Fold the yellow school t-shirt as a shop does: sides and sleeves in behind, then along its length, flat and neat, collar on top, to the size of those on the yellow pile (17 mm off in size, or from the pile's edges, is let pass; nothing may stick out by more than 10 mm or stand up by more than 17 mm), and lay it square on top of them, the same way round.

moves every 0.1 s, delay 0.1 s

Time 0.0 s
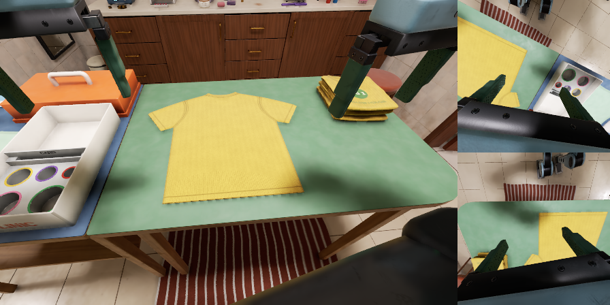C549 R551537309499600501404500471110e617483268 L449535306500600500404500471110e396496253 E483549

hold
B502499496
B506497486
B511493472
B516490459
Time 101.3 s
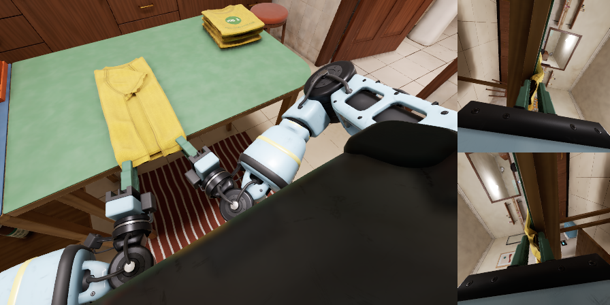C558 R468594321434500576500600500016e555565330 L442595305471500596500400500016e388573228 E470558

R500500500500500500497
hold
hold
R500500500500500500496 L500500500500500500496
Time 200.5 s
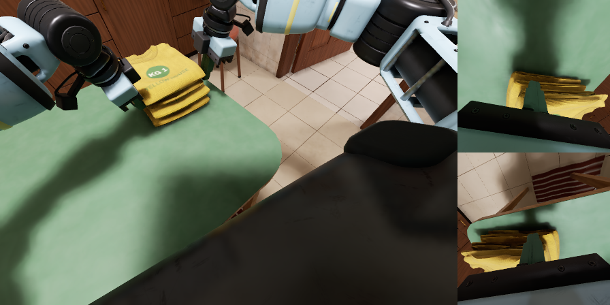C558 R482583368469595501560521423000e569536335 L446584340506595531440479577000e402535257 E470558

hold
R502500501 L498500498
R504500504 L495500497
R502501507501500501500 L492500501501500501500
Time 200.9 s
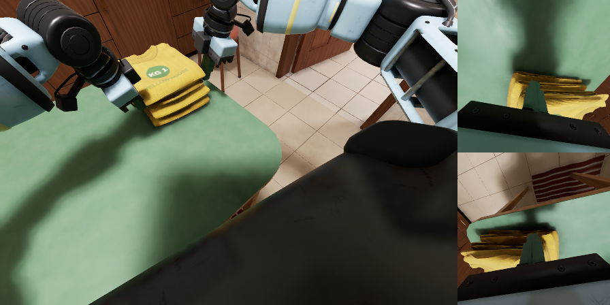C558 R483583369468595501560521423000e569536335 L445584339507595531440479577000e401535256 E470558

R497501510502500501500e497497500 L491500505
R492500514503500502500 L489500510502500502500
R488499515503500503500 L488500514503500503500
R488501514503500502500 L489500515503500502500e504497503
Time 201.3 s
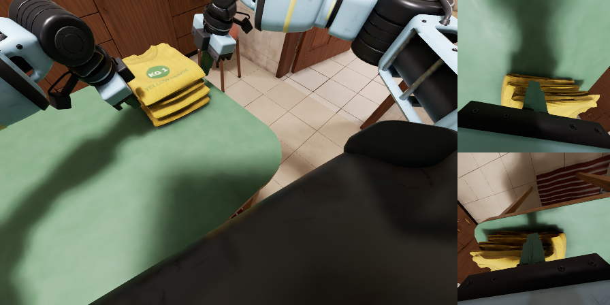C558 R480583374466594504560525424000e566536335 L440584343504594534441475576000e402535256 E470558

R490500512 L491500513502500501500
R494499506501500501500 L494500507501500501500
R498499502 L498500502
hold
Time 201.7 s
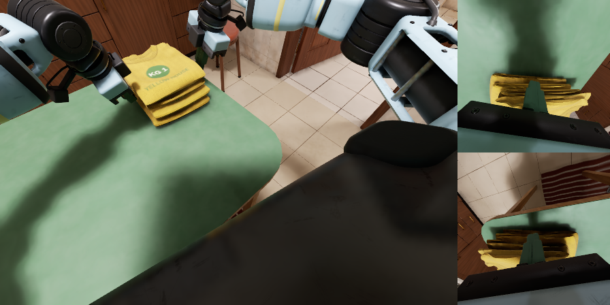C558 R477582378464593506559527424000e563536335 L438583347503593536441473576000e403534257 E470558

hold
R500501499497499504500 L500501500504501496500
R501502499493497509500 L500501501508503491500
R500501499491496511500 L500502501509504489500
R498500499491496512500 L502500501509504489500
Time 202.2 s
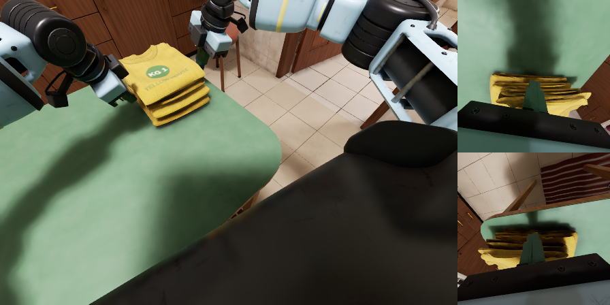C558 R477583377456590498559527424000e565540335 L438584347512590542441472576000e397538253 E470558

R497500498491496511500 L502500502509504489500
R497500497492496510500 L503500503508504490500
R495500496495498506500 L505500503505503493500
R494501495 L506500504
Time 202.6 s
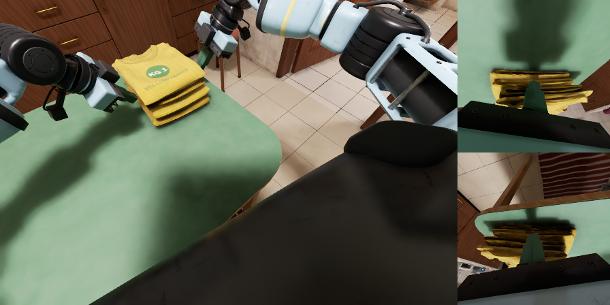C558 R477583377443581485559527424000e566544335 L438584348527581551441472576000e393544248 E470558

R493500494500499501500 L507500504
R493500494 L507500504
R495500494e500497500 L507500503
R496501493 L508500501
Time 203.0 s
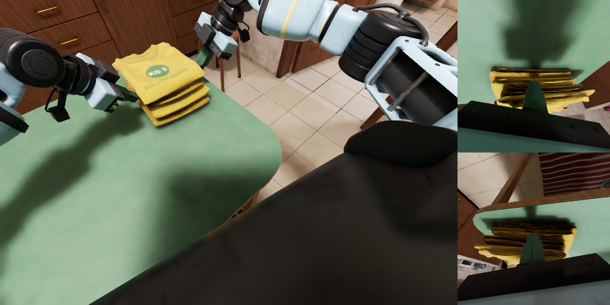C558 R476583376443581486559528424000e566544335 L439584348528581552441472576000e394544249 E470558

R498500493 L508500499
R499501493 L507501498
hold
hold
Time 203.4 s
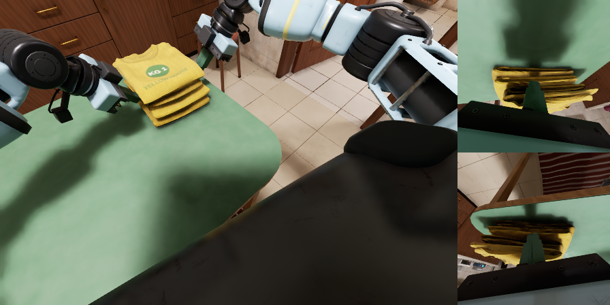C558 R476583374443581485559528424000e568544335 L441584347528581552441472576000e393545249 E470558

hold
hold
L502500501500500500500
R499500498 L502500500
R500500497 L504500499
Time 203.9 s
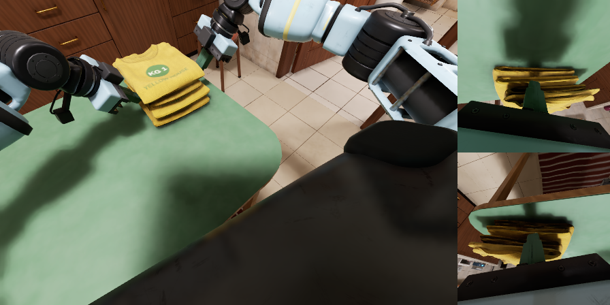C558 R476583374443580485559528424000e568544335 L441584347529581552441472576000e393545249 E470558

R500500496 L504500499
R501500495 L505500498
R501501495 L505500497
R501501496 L504500498
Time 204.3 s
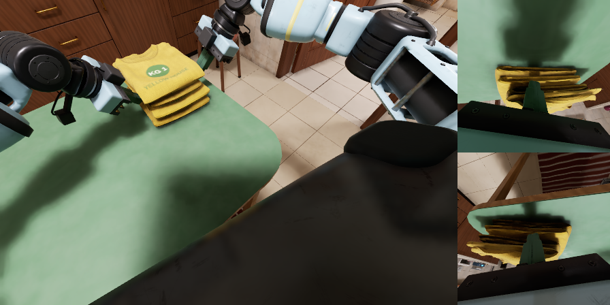C558 R477583373443580485559528424000e570544334 L443584346529581552441472576000e393545248 E470558

R501501496 L503500499
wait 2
L501500500
hold
R502500501 L498500498
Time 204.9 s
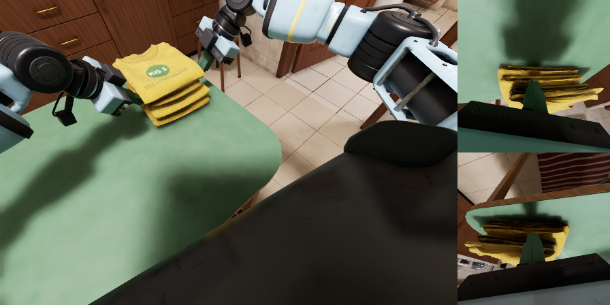C558 R477583372443580485559528424000e571544334 L443584346529581552441472576000e393545248 E470558

R508500507 L492500493
R513498511498500501500 L487499490501501499500e488498487
R511492509495500504500 L488494491502503495500
R508485506493501506500 L491487493503505492500
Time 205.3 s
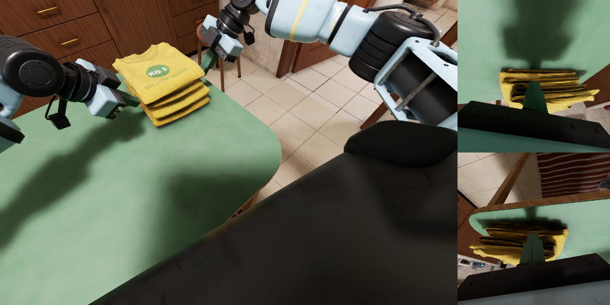C558 R480582375441579483559527424000e572545334 L439584343531579552441472576000e389545244 E470558

R508480506491502507500 L494482495504506490500
R510476506491502509500 L497479498505507490500
R515477505491503509500 L502479502504508490500
R520480505491504509500 L507480506504509489500
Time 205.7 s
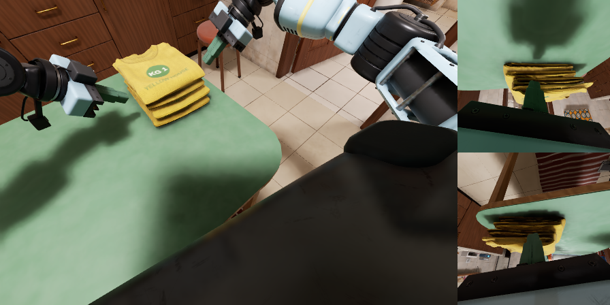C558 R485573377432569475554524419000e575545334 L437575341547571553445476580000e386548240 E470558

R523484505493503508500 L511482509504508490500
R525488506495502505500e517498497 L513485511504507492500
R527490506e515495497 L516488513502505494500
R527492507499500501500e513495497 L517492515501502497500
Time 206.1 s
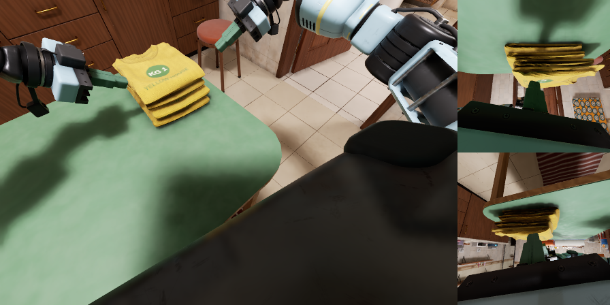C558 R495566379425559472548521415000e582544332 L442568345562560550451479585000e391550245 E470558

R525495507 L518493516
R520498505 L515497513500500500500
R510498502 L508498507
hold
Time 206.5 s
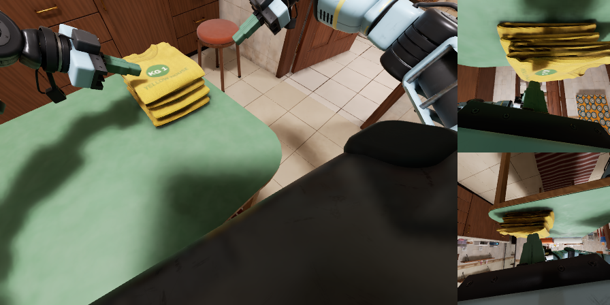C558 R505564382424559472548521415000e585543331 L449565351564559550452479585000e396548250 E470558

R499500500 L499500500
hold
B503500502
B514499509
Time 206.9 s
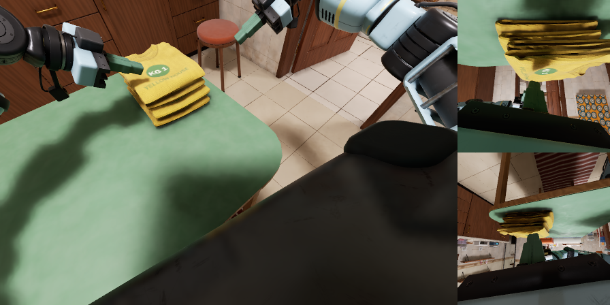C558 R505564382424559472548521415000e585543332 L449565351563559550452479585000e396548251 E470558

B529497520
B543497530
B550497535
B550497535
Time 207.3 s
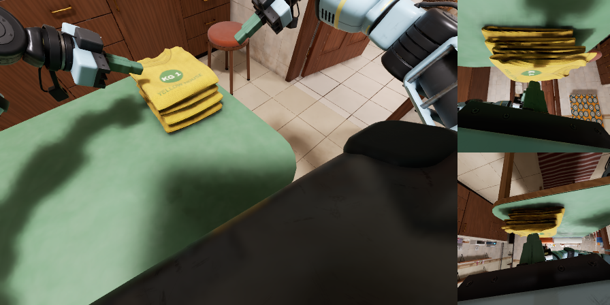C558 R505564382424559472548521415000e582543335 L449565351563559550452479585000e394548251 E470558

B542497530
B529497521
B513499510
hold
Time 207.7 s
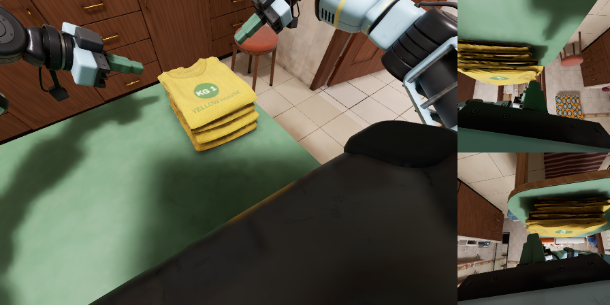C558 R505565382424559471548520415000e585543331 L450566351564559550452479585000e396548250 E470558

hold
hold
hold
hold
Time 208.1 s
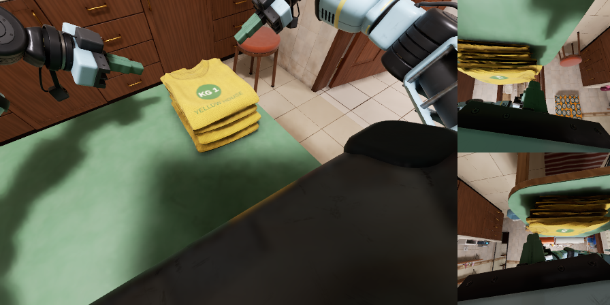C558 R505564382424559472548521415000e585543332 L449565351563559550452479585000e396548251 E470558

hold
hold
R497505504 L498505504
R495510508 L495510508
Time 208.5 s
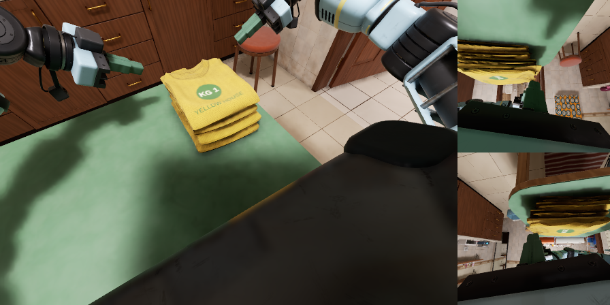C558 R505564382424559472548521415000e584543332 L449565352563559550452479585000e396549251 E470558

R493514510 L494514510
R493515511 L494516511
R492517512 L495518512
R492519512 L496519512
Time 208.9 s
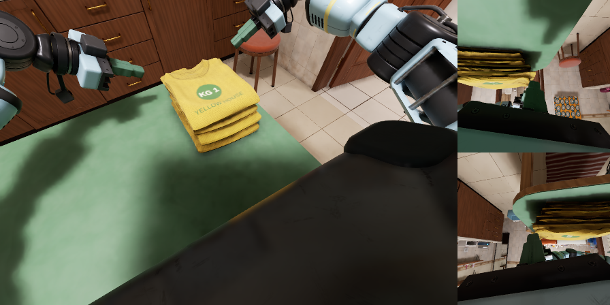C558 R502571387424559471548521415000e576545333 L447572356563559550452479585000e401551254 E470558

R492522509 L498522511
R491523506 L501523510
R489521502 L505521511
R486517498 L509516511
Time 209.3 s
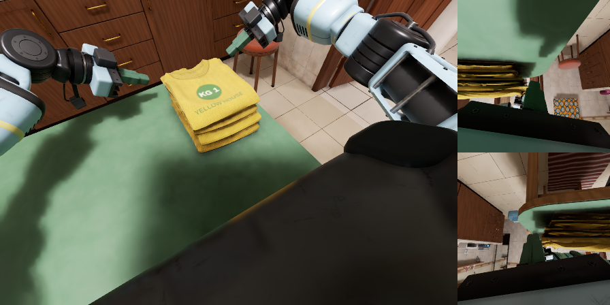C558 R498581390424559471548520415000e568548334 L447582362564559550452479585000e407555257 E470558

R485510494 L513510510
R484504492 L515504510
R485502491 L515501509
R487500492e503499500 L513500507
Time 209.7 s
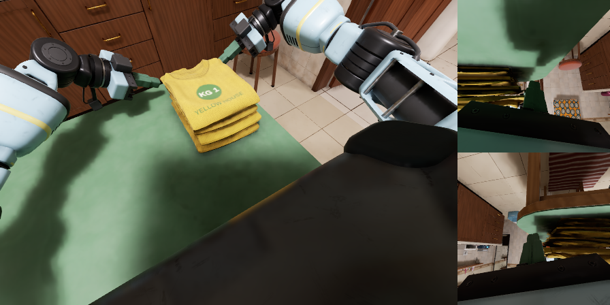C558 R491584388424559472548521415000e567551334 L452585366564559550452479585000e414555262 E470558

R492500493 L509500503
R498499493 L506500498
R503500493 L505500495
R504500493 L504500494e491500495
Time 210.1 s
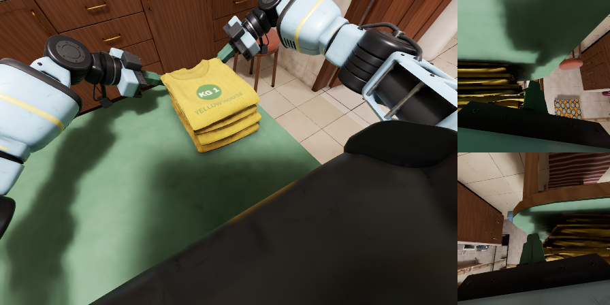C558 R489584384424559472548521415000e571551333 L456585366563559550452479585000e414556261 E470558

R504501493 L504500493
R504501493 L504500493
R504500493 L504501493
R503500494 L503501494
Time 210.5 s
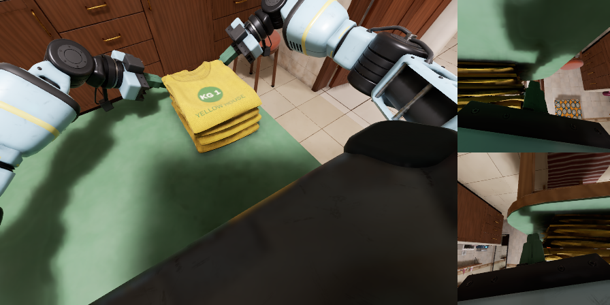C558 R491584381424559472548521415000e576552332 L458585363563559550452479585000e410556259 E470558

R502500497 L502500496
hold
hold
R500500499 L501500499
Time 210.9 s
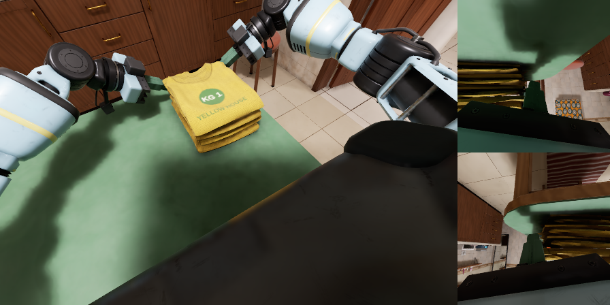C558 R491584380424559472548521415000e577552332 L459585362563559550452479585000e409557258 E470558

L502500498
R501500498 L502500497
hold
L501500499
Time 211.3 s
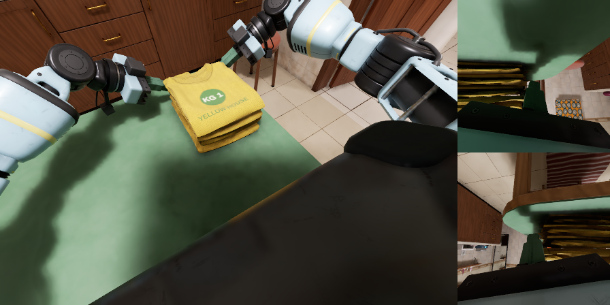C558 R492584380424559472548521415000e578552332 L459585361563559550452479585000e409557258 E470558

hold
hold
R501500502 L498500501
R502500505 L495501501
R505500509 L489500500
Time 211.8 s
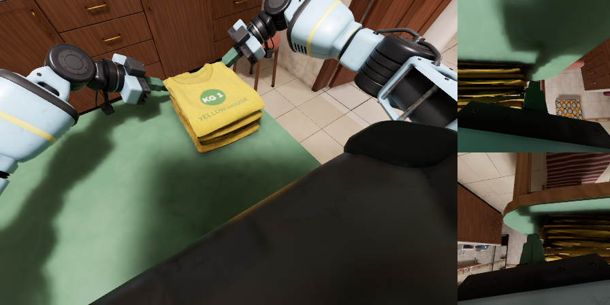C558 R492584381424559472548521415000e577552332 L458585361563559550452479585000e409557258 E470558

R510499512 L484499497
R516494513 L481494492
R520490511501500499512 L481490488500500500512
R519486504502500498500 L486486485499500502500
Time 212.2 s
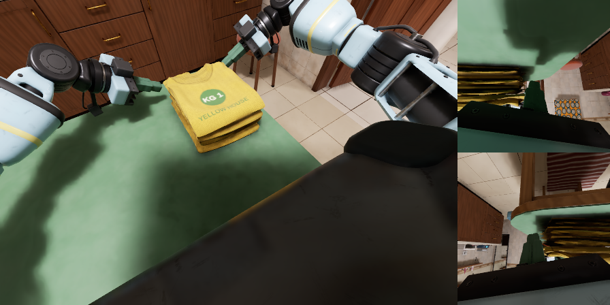C558 R498582386425559472548521415005e576550333 L451583358563559550452479585006e403557254 E470558

R518484496502501496525 L494483483497499504524
R518481489503502493500e530485495 L500481479496498507500e481479490
R519479485505502492516 L504480476495498508516e482475490
R518478479505502492500 L509478475495498508500
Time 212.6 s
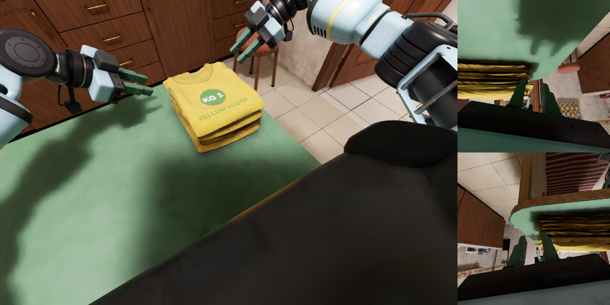C558 R506574382430567477548521415042e588545330 L450575349556567548452479585042e395549250 E470558

R517479475505502491511 L515479475495498509511
R515482473505502491500 L518482475495498509500
R513484472504502492507 L519484475495498508507
R509487474503501493500 L517487478495499507500
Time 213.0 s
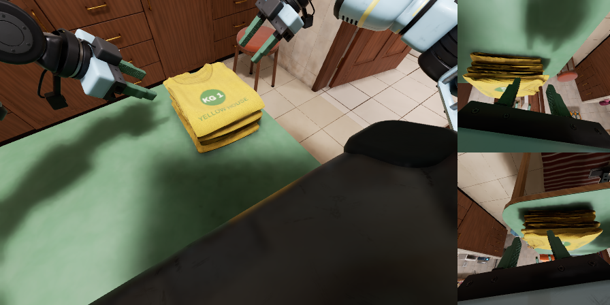C558 R513566370438577485547521415060e601539325 L457567338545577545451479585060e392539248 E470558

R506491478503501494500 L514490482496499506500e501482501
R503495487 L508496490e500488500
R501499496
hold
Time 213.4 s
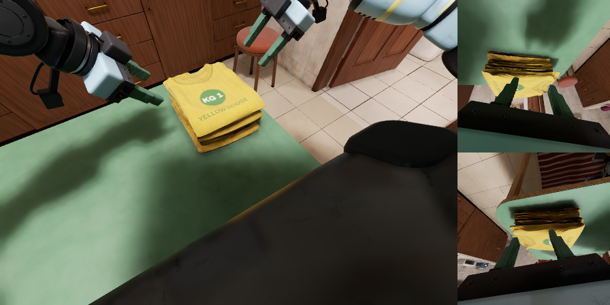C558 R515563364443581488548521415060e605538323 L461564333540581543452479585060e393534249 E470558

hold
R499500493500500496494 L507500497497500503494
R497500486501501491500 L515500494493499505500
R496501482502501488495e495490503 L520500493491498507495
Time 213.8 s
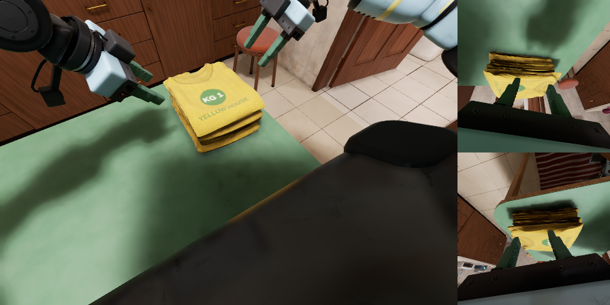C558 R514563361448585489548519414054e604537324 L464564331537584539452481586054e396532251 E470558

R496502478502501487495 L521501492489498509500
R496502476502502485495 L524503491488498510495
R496504476502502484495 L525504490488498510500
R497507477502502485495 L523506491488498509495
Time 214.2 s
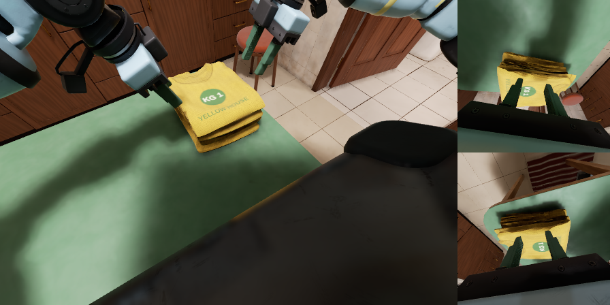C558 R512564351467594493549510414044e599533326 L474565328523594524451489587044e408525260 E470558

R498510478501501486495 L521510492488499508500
R499512481501500488495 L518513494490500507495
R500514486501500490495 L514514495492499505500
R500514492500500494495 L507514497495499503495
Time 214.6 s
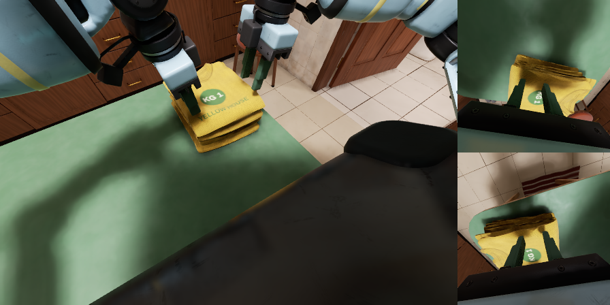C558 R512569342485599495549503413034e593532329 L482570324512599509451498587034e420524266 E470558

R500513497500500498495 L502513499
R500512499500500500495 L500512500500500500495e499503500
R500510500500500500495 L500510500
R500506500500500500495 L500506500501500500497
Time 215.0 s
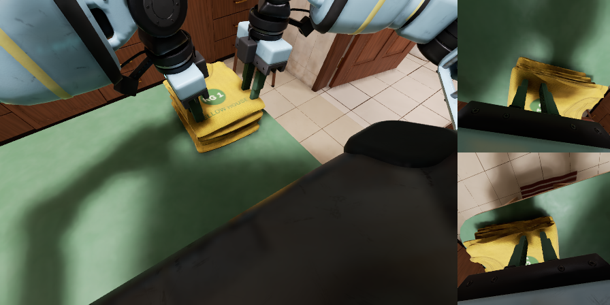C558 R512575342487599495549502413024e593534329 L483575324511599508451499587024e421525266 E470558

hold
R500497500 L499497500
R500492500 L500492500
R500487500 L500487500
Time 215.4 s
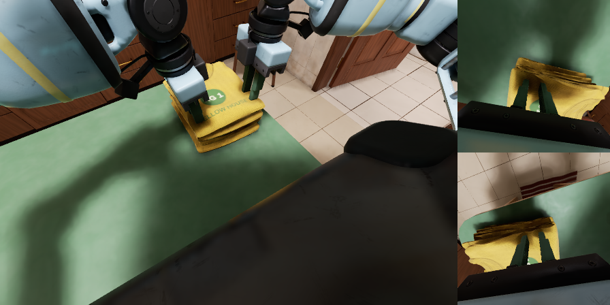C558 R512574342487599495549502413021e593533329 L482575324511599509451498587021e420525266 E470558

R500483500500500501519 L501483500500501500519
R503479498502500503500e506491497 L501478496503501500500
R507475495504500505538e515488493 L503475491506500501535
R511473490506500507500e521490490 L505473485509500502500
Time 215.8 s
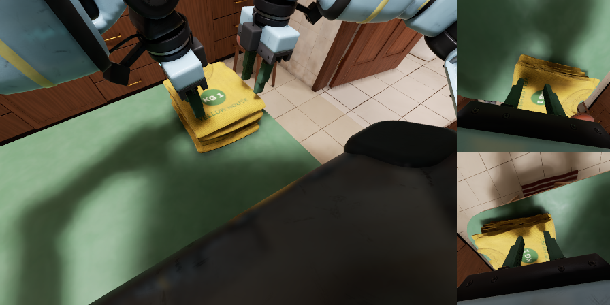C558 R513565341483599498549507413054e596530327 L483566322511599513451494587054e419520265 E470558

R516474486506500508526 L507474480510500502526
R519479484506499507500 L507479477509500502500
R517485484505499505500 L507484478507501501500
R510493490502500503500 L504492486504501501500e494491494
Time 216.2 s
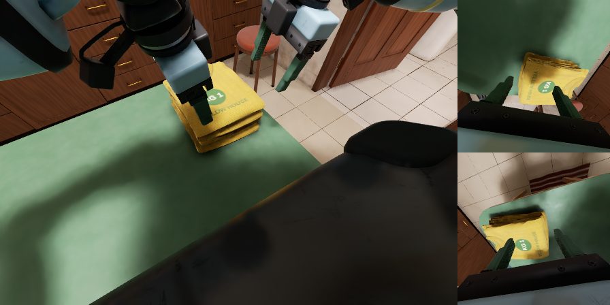C558 R520555334473596507549520415080e608528321 L486556313508596527452480585080e414513261 E470558

R503498497 Le498494497
hold
hold
R503494502500500500509 L498494499500500500509
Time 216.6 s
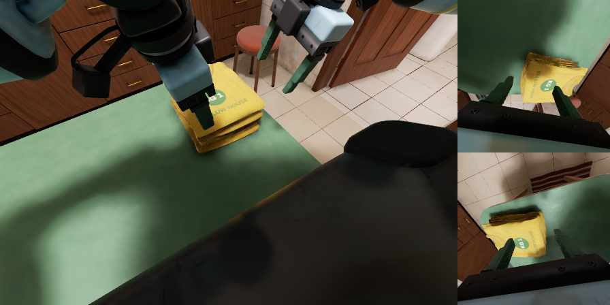C558 R521555333472596507548521415080e609528320 L486555312508596528452479585080e414512260 E470558

R505488504500500500521 L495488497500500500521
R506484506 L492484496
R507483507500500500510 L491483496500500500513
R506484507 L491484497
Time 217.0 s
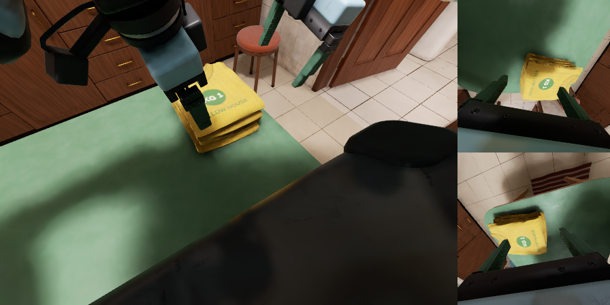C558 R524548335472596507548521415110e609527320 L483549310508596528452479585110e412509258 E470558

R505486506 L493487497
R503492503 L496492499
L499498500
hold
